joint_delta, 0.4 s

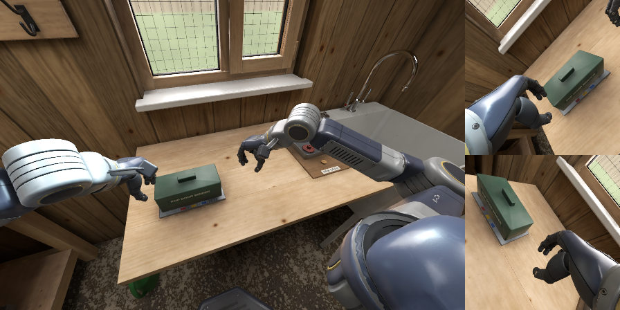R joints 68 84 -75 115 80 -71 18, 450 -202 138, 0 0 -100, 88 48 0, 36, tips 15 21 125, 24 73 125, 6 73 126, -10 40 66, -22 39 59. L joints 49 99 -73 122 73 -82 63, 425 114 175, 1 -1 -100, -98 22 -1, 36, tips 15 -22 124, 23 -73 125, 7 -73 126, -10 -41 65, -21 -40 58. Torso joints 518. Base. Head -18 43. Camera 111 -25 544, 69 -23 -69, -31 -95 0

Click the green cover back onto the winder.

R499500499500499500500499t500500500i500500500m500500500r500500500l500500500 L532491518509521501461500t500500500i500500499m500500500r500500500l500500502 B500500500
